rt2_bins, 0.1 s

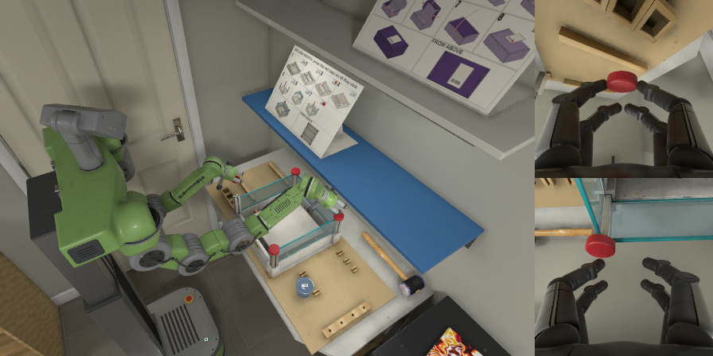R 815 -202 228, 67 0 -74, 0 100 0, 52, tips 18 -33 147, 18 34 147, -18 34 147, -18 -34 146. L 564 255 134, 57 34 -75, -49 87 2, 38, tips 18 24 147, 18 -30 147, -18 -10 143, -18 9 142. Base. Camera 117 -812 1240, 36 61 -70, 86 -51 0

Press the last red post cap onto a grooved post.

0 128 128 128 128 128 128 152 128 128 128 128 128 128 128 128 128 128 128 128 123 114 140 128 128 134 209 128 127 128 128 130 127 128 130 127 128 127 128 128 128 128
